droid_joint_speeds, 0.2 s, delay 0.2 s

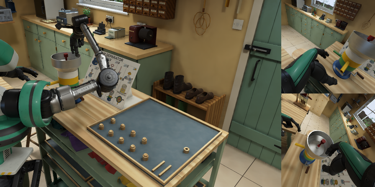R joints 112 63 -54 100 94 -98 15, 484 -275 337, 2 1 -100, 92 40 2, 38, tips 15 20 124, 24 73 125, 6 74 125, -10 40 66, -21 39 60. L joints 56 39 -38 129 47 -67 91, 494 -13 172, 7 -81 -58, -100 -10 1, 86, tips 15 4 124, 24 -97 125, 6 -97 126, -10 -41 66, -22 -39 60. Torso joints 194. Base. Camera -787 -567 738, 89 -6 -45, -4 -100 5

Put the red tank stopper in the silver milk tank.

[0.05, 0.18, -0.03, 0.08, 0.11, 0.00, -0.06, 0.60, 0.000, 0.000, 0.000, 0.000, 0.000, 0.000, 0.000, 0.000, 0.000, 0.000, 0.000, 0.000, 0.000, 0.000, 0.000, 0.01, 0.00, 0.01, 0.00, 0.01, -0.01, 0.00, 0.10, 0.000, 0.000, 0.000, 0.000, 0.000, 0.000, 0.000, 0.000, 0.000, 0.000, 0.000, 0.000, 0.000, 0.000, 0.000, -0.003, 0.000, 0.000, 0.00]
